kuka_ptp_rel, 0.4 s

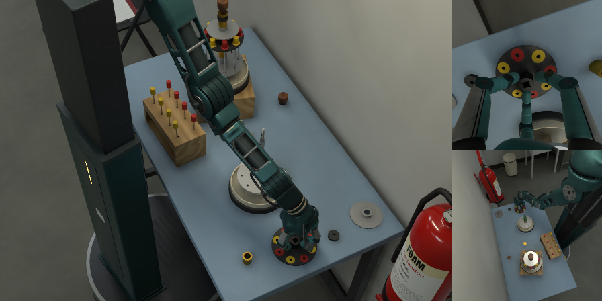R joints 81 25 39 31 -31 134, 179 -449 30, 0 0 -100, -54 84 0, 33, tips 0 -24 153, 22 12 153, -22 13 152. Torso joints 818. Base. Camera -500 -1004 1503, 38 49 -79, 79 -61 1

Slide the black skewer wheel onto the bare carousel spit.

PTP_REL {A1 0.02, A2 0.30, A3 -0.77, A4 0.45, A5 0.38, A6 -0.53}
GRIP(10.4)
SET_thumb({thumb_x 0.0, thumb_y 2.2, thumb_z -0.5})
SET_index({index_x -3.1, index_y -1.1, index_z -0.6})
SET_middle({middle_x 5.8, middle_y -4.3, middle_z 0.1})
